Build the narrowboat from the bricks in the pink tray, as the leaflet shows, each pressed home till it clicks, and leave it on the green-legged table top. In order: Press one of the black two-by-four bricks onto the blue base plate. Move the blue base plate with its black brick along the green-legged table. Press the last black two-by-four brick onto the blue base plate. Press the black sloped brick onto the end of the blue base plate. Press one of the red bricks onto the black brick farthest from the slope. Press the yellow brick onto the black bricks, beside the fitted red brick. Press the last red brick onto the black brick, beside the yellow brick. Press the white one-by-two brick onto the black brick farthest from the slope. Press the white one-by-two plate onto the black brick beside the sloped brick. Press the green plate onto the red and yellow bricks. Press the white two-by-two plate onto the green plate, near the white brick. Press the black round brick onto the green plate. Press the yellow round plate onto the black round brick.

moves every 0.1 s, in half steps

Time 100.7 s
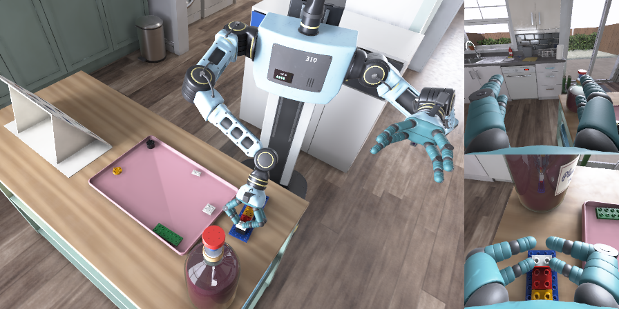C548 R517703361469573439411500545011t519486607i519513607m481518610r481482609e482636445 L598611355440507420420506560112t519566631i519434631m481434631r481566631e677656435

R500514506
R502510507
R502508505
R503504503
R501502503
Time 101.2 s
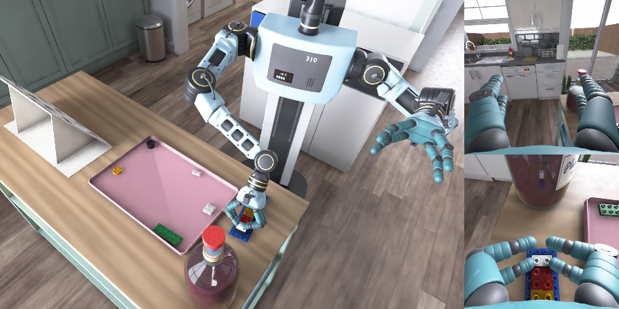C548 R518705362469573439411499545011t519486607i519513607m481518610r481482610e483637445 L598611355440507420420506560112t519566631i519434631m481434631r481566631e677656435

R499500504
R496500505
R494500506
hold
R497502503
